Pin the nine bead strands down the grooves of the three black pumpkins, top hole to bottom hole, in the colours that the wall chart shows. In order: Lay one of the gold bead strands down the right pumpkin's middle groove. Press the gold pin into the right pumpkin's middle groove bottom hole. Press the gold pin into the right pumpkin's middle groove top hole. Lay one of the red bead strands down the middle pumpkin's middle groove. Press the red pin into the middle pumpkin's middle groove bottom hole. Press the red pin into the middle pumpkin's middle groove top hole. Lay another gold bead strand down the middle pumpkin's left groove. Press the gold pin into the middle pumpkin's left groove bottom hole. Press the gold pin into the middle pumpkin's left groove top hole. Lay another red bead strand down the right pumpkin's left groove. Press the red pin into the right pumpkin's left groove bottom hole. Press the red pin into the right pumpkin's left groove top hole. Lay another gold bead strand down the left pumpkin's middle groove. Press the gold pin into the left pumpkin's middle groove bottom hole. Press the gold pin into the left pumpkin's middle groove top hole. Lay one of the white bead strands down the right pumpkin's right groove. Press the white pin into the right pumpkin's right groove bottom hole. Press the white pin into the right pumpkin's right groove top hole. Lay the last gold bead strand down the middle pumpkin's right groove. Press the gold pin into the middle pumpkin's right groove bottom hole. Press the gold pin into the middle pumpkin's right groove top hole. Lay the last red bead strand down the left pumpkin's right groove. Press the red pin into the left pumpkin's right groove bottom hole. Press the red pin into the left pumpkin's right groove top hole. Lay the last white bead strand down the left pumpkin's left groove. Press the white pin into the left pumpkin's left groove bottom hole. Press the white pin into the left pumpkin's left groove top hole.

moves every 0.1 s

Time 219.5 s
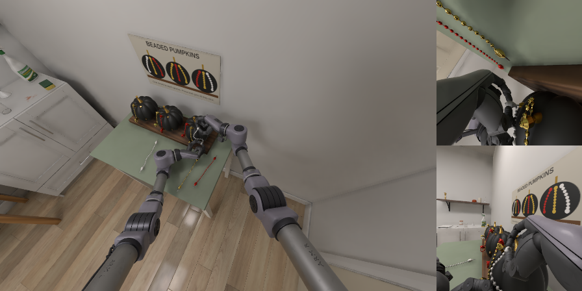C560 R474651363423563505462448576001t515534609i522556610m505545563r488543556l472540550e538621269 L479671354559484579426450545000t513465609i522445610m505455563r488457556l472459551e436640252 E500560

R499499500 Lt503491496i499509495
Lt503489495i499510494
Lt504488494i499512493
Lt504487494i499513493
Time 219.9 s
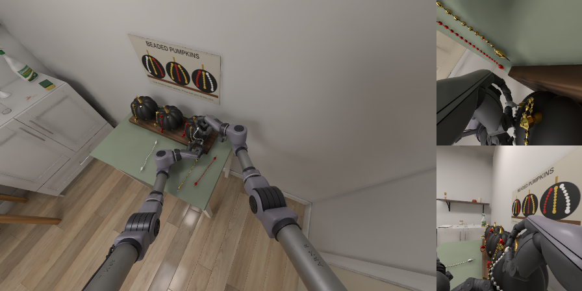C560 R475650364423563505462448576001t514534609i522556610m505545563r488543556l472540550e540621270 L480670354559484579426449544000t513465608i522445610m505455563r488457556l472459551e438639252 E500560

Lt505486493i499514492
Lt505485492i499514491
hold
R500500500
R501500499
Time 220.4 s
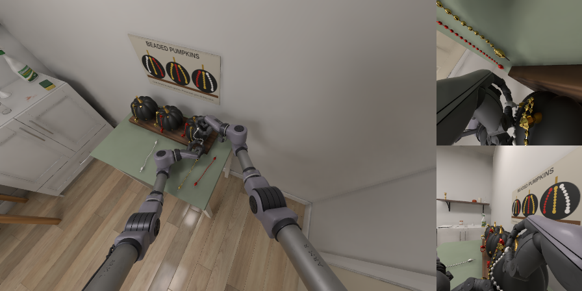C560 R475650364423563505462448576001t514534609i522556610m505545563r488543556l472540550e540621269 L480670354559484579426450544000t513464608i522445610m505455563r488457556l472459551e438639252 E500560

R501501499
R501501499t503513494i499489494
Rt503509496i500493496
hold
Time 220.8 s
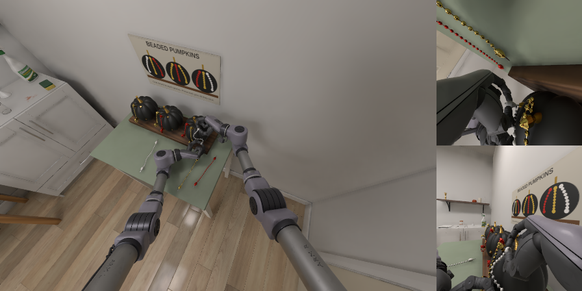C560 R476650363423563505462448576001t514535610i522556610m505545563r488543556l472540550e540622269 L480670354559484579426450545000t513464608i522445610m505455563r488457556l472459551e438639252 E500560

hold
R500500501
R500500502
R500499502
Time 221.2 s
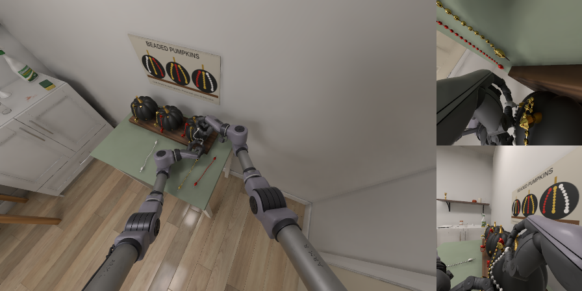C560 R476650364423563505462447576001t514535610i522556610m505545563r488543556l472540550e540622269 L480670354559484579426450544000t513464608i522445610m505455563r488457556l472459551e438639252 E500560

R501499502
R501499502
R500500502
hold
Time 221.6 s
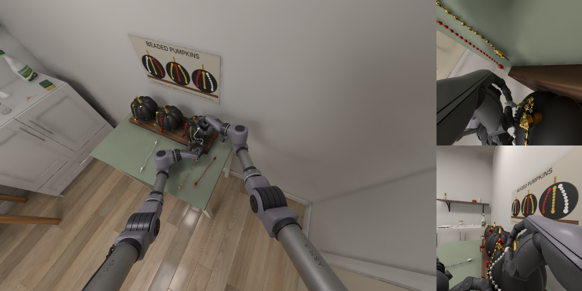C560 R476650364423563505462448576001t515534610i522556610m505545563r488543556l472540550e540621270 L480670354559484579426450544000t513464608i522445610m505455563r488457556l472459551e438639252 E500560

hold
R500500500
R500500499
R500501498
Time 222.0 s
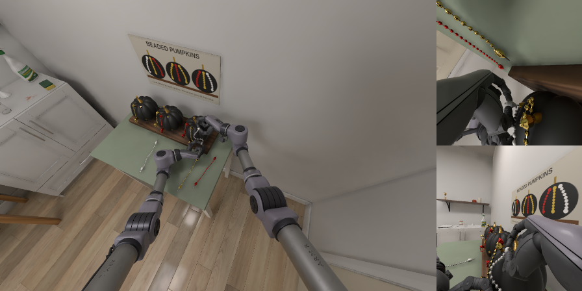C560 R476650364423563505462448576001t514535610i522556610m505545563r488543556l472540550e540621269 L480670354559484579426450545000t513464608i522445610m505455563r488457556l472459551e438639252 E500560

R500501498
R500501499
hold
hold
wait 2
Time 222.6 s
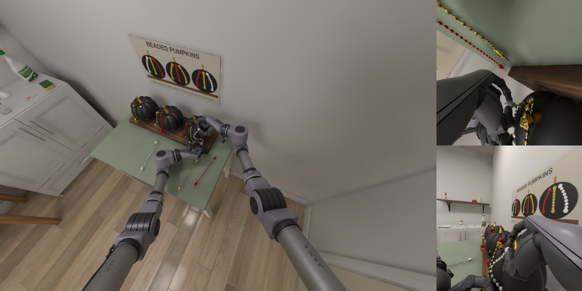C560 R476651363423563505462447576001t514535610i522556610m505545563r488543556l472540550e540622269 L480670354559484579426450544000t513464608i522445609m505455563r488457556l472459551e438639252 E500560

R500501499
hold
hold
Rt502510495i499491495
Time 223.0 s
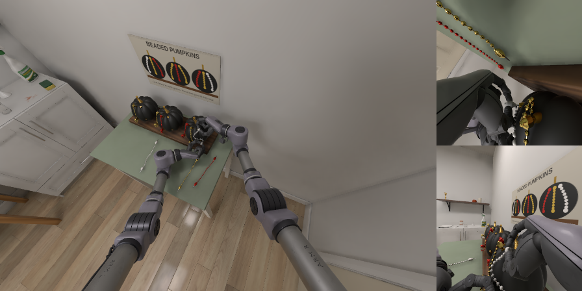C560 R476651363423563505462447576000t514535609i522556610m505545563r488543556l472540550e540623268 L480670354559484579426450545000t513464608i522445609m505455563r488457556l472459551e438639252 E500560

Rt502509496i499492496
Rt502511494i499490494 L500500500
Rt503512494i499489494 L500499499
R500499499t503514493i499488493 L500499498t504487494i499512493
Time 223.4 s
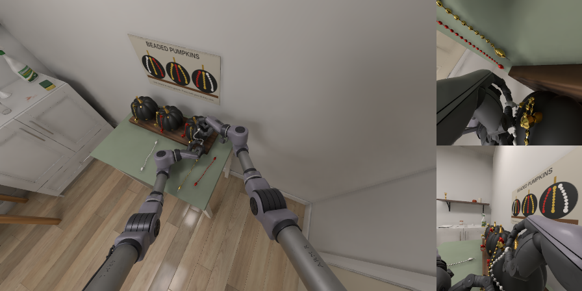C560 R476651363423563505462448576000t514535609i522556610m505545563r488543556l472540550e540623268 L480670354559484579426449544000t513465608i522445610m505455563r488457556l472459551e438639252 E500560

R500498499t503515492i499486492 L500499497t503491496i499509495
R500498499t502511494i499490494 L500499497t503492497i499508496
R500498499t502509496i499492496 L501499497t503490496i499509495
R500498499 L501499497t503488495i499511494
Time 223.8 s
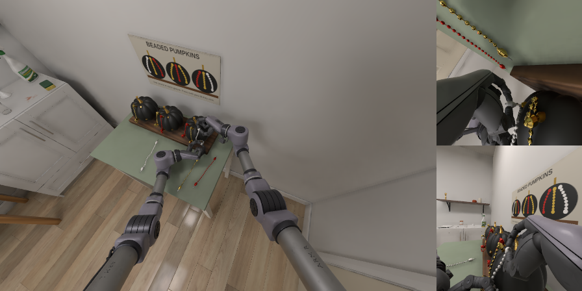C560 R476650363423563505462447576000t514535609i522556611m505545563r488543556l472540550e541623267 L480669353559484579426449545000t513465609i522445610m505455563r488457556l472459551e438640250 E500560

R500498498 L501499497t503490495i499510495
R500498498 L500498497t503492496i499507496
R500497498 L501498495
R501495498 L502498493
